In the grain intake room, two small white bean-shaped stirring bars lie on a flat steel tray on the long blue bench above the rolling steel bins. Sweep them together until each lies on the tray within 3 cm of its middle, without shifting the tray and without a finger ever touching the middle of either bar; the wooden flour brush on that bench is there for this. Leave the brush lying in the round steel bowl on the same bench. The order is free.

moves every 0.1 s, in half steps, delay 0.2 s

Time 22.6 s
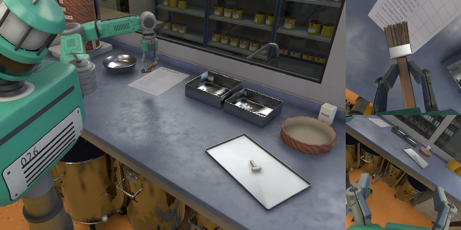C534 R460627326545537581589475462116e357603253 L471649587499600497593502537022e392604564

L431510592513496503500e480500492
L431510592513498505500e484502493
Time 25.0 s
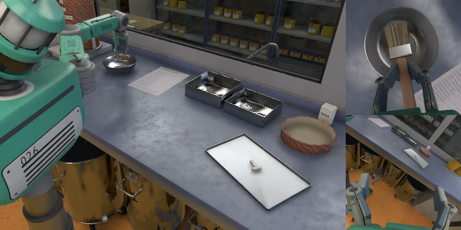C534 R460627327545537581589475462116e357603253 L427658649490597521590500543022e390606564

L500540498
L500544498
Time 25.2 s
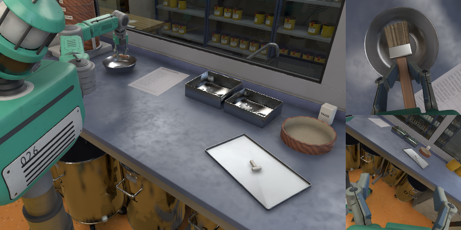C534 R460627327545537581589475462116e357603253 L427659649490597521590500544022e391606564

L500540498e500526500
L500532498
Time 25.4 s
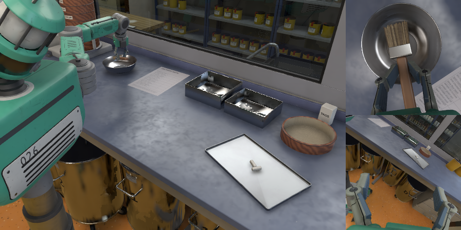C534 R460627327545537581589475462116e357603253 L427663649490597521590500543022e391608564

L500524498
L500510498
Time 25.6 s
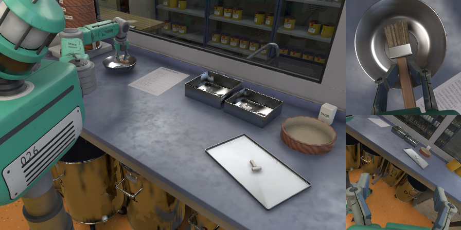C534 R460627327545537581589475462116e357603253 L427668649490597521590500543022e391610564

hold
hold
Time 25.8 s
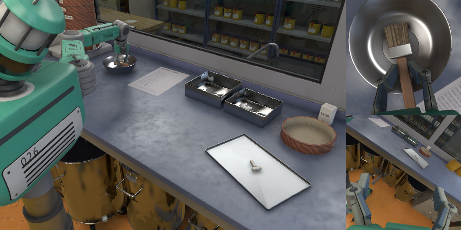C534 R460627327545537581589475462116e357603253 L427671649490597521590500543022e391612564

L500498498
hold
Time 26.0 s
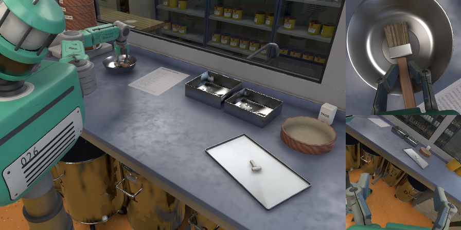C534 R460627327545537581589475462116e357603253 L427672649490597521590500543022e391612564

L500498498500500500533
hold
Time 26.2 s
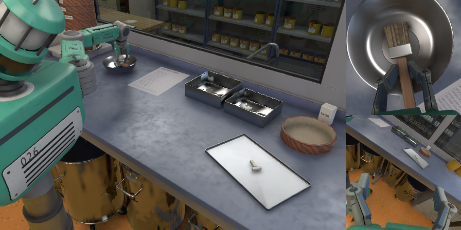C534 R460627327545537581589475462116e357603253 L427672649490597521590500544022e391612564

hold
hold
hold
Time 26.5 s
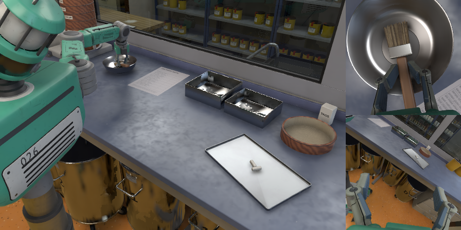C534 R460627327545537581589475462116e357603253 L427672649490597521590500544022e391612564

hold
hold
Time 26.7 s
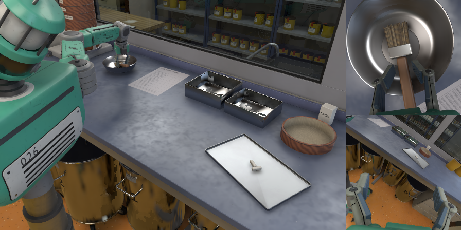C534 R460627327545537581589475462116e357603253 L427672649490597521590500544050e391612564

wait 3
L499484496
L502462491
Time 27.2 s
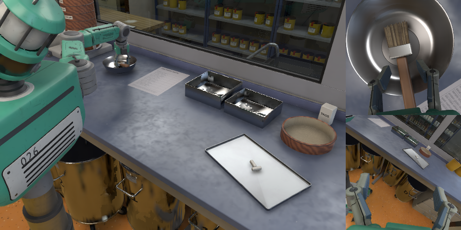C534 R460627327545537581589475462116e357603253 L427672649490597521590500544055e391612564

L504440489
L503426487e493470495
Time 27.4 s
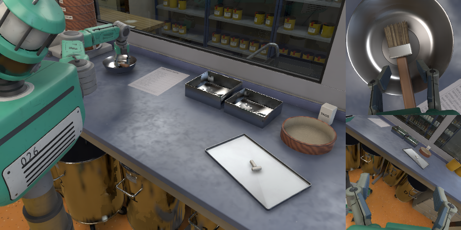C534 R460627327545537581589475462116e357603253 L427671649490597521590500544055e391612564

L503420485e493470495
L505420485e495468495
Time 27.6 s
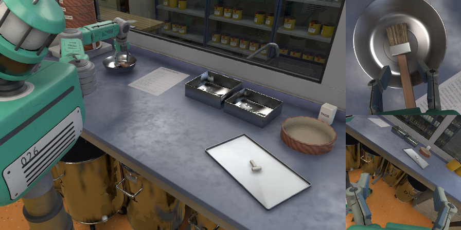C534 R460627327545537581589475462116e357603253 L428666648490597521590500544055e390608564

L505428487e499466496
L504442491e501476496
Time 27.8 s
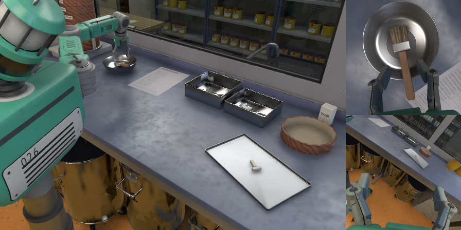C534 R460627327545537581589475462116e357604253 L428657646490597521590500544055e389605563

L503462493
L499482496
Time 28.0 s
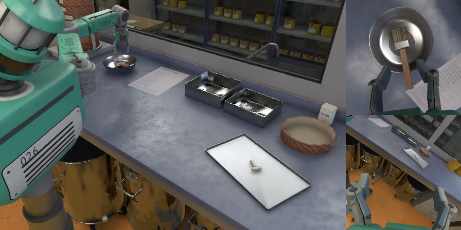C534 R460627327545537581589475462116e357603253 L429650645490597521590500543055e388601563

hold
hold
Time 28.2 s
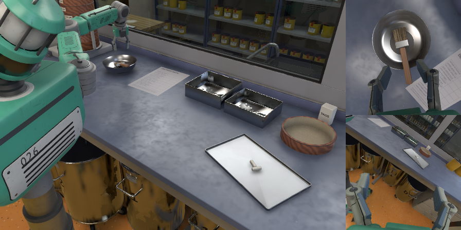C534 R460627327545537581589475462116e357603253 L429645644490597521590500544055e388600563

hold
L500496498
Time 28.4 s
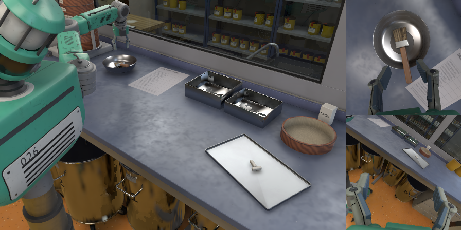C534 R460627327545537581589475462116e357603253 L429645644490597521590500544055e388600563

L498496498
hold
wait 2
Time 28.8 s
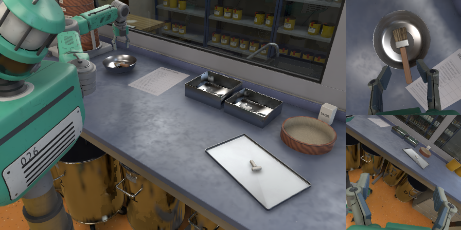C534 R460627327545537581589475462116e357603253 L429645645490597521590500544055e389600563

hold
hold
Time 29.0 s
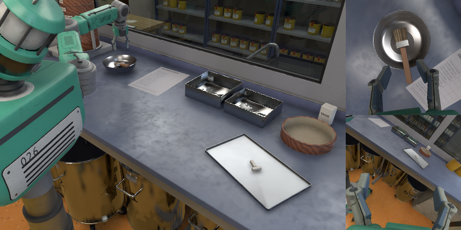C534 R460627327545537581589475462116e357603253 L429645645490597521590500544055e388600563

hold
hold
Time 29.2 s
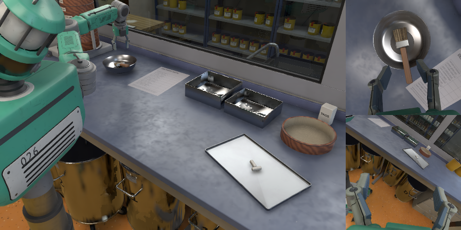C534 R460627327545537581589475462116e357603253 L429645645490597521590500544055e388600563

hold
hold
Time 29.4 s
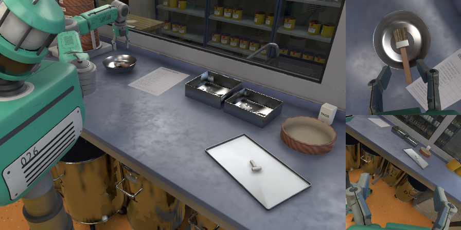C534 R460627327545537581589475462116e357603253 L429645645490597521590500544055e388600563

hold
hold
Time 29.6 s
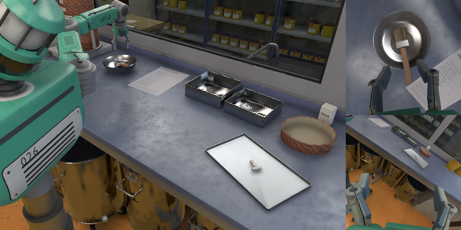C534 R460627327545537581589475462116e357603253 L429645645490597521590500544055e388600563

done
